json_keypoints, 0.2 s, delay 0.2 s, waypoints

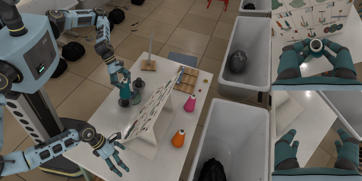R 542 -286 131, 64 -7 -77, 34 -87 36, 106, tips 18 -61 131, 19 61 131, -19 61 131, -19 -61 131. L 470 94 207, 57 -33 -75, -52 -86 -1, 26, tips 18 20 131, 19 -22 131, -19 -26 131, -19 25 131. Base. Camera 637 -592 942, -10 66 -74, 98 18 3
{"right": {"points": [465.8, -278.2, 223.0, 520.6, -231.8, 108.1, 563.5, -341.1, 153.3], "thumb": [18.2, -60.8, 131.0], "index": [18.6, 61.2, 131.1], "middle": [-18.6, 61.3, 131.0], "ring": [-18.6, -61.1, 131.4]}, "left": {"points": [401.6, 133.8, 297.1, 458.2, 74.1, 206.7, 482.1, 113.7, 207.4], "thumb": [18.4, 20.3, 130.6], "index": [18.6, -22.3, 130.6], "middle": [-18.6, -26.1, 130.9], "ring": [-18.6, 25.0, 130.8]}, "base": [0.0, 0.0, 0.000]}

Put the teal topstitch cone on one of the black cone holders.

{"right": {"points": [465.2, -277.2, 222.6, 520.7, -231.4, 107.7, 563.5, -340.9, 154.2], "thumb": [19.1, -61.7, 131.0], "index": [18.6, 62.4, 131.0], "middle": [-18.6, 62.2, 131.0]}, "left": {"points": [402.8, 132.4, 292.1, 464.3, 78.6, 202.8, 480.7, 106.0, 203.3], "thumb": [18.5, 7.4, 126.6], "index": [19.6, -4.4, 124.6], "middle": [-17.6, -5.2, 124.8], "ring": [-17.6, 6.0, 124.8]}, "base": [0.1, -0.8, 0.001]}
